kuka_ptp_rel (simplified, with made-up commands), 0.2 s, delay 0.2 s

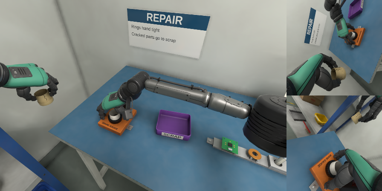R joints 82 13 -86 77 81 -49 -27, 531 127 37, 17 -1 -99, 9 100 0, 84, tips 16 -3 125, 23 97 125, 7 96 125, -10 40 66, -21 40 59. L joints 81 91 -69 125 75 -50 -17, 496 337 185, 36 33 -87, -68 73 0, 34, tips 15 -20 124, 24 -68 125, 6 -70 126, -10 -43 56, -22 -42 51. Torso joints 222. Base. Head 1 32. Camera 155 2 480, 76 2 -66, 2 -100 0

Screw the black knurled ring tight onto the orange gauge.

R: GRIP(65.3)
R: SET_thumb({thumb_x 0.8, thumb_y 9.1, thumb_z 0.0})
R: SET_index({index_x 0.0, index_y -9.3, index_z 0.0})
R: SET_middle({middle_x 0.8, middle_y -9.4, middle_z 0.0})
L: GRIP(19.0)
